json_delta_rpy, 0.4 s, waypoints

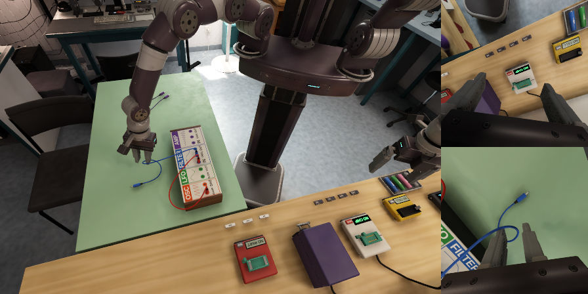R 518 -445 121, 17 -8 -98, 21 -97 11, 28. L 390 327 264, 0 0 -100, 0 100 0, 94. Base. Camera 842 -65 765, -59 -16 -79, -32 95 4

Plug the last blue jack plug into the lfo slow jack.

{"right": {"position": {"x": 20.0, "y": -19.4, "z": -47.2}, "rotation": {"roll": 7.3, "pitch": -8.5, "yaw": -18.5}}, "left": {"position": {"x": 0.0, "y": 0.0, "z": -0.1}}, "base": {"forward": -0.1, "left": -0.1, "turn_left": 0.1}}
